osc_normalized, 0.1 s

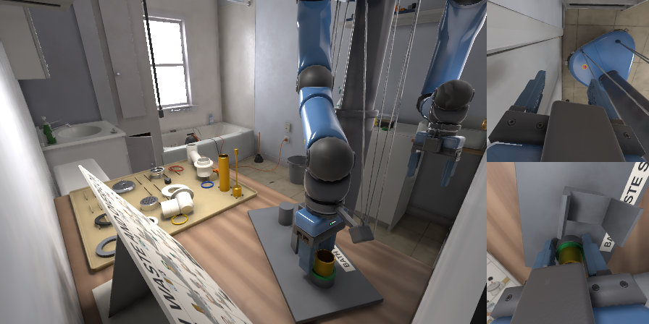R 631 -133 896, 0 1 -100, -78 63 0, 46. L 307 154 971, 12 -3 -99, -64 -77 -5, 70. Base. Camera 1018 -164 1268, -88 -28 -39, -30 95 -1

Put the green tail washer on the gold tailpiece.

[0.000, 0.000, 0.000, 0.000, 0.000, 0.000, -0.20, 0.000, 0.000, 0.000, 0.000, 0.000, 0.000, -0.49, 0.000, 0.000, 0.000]
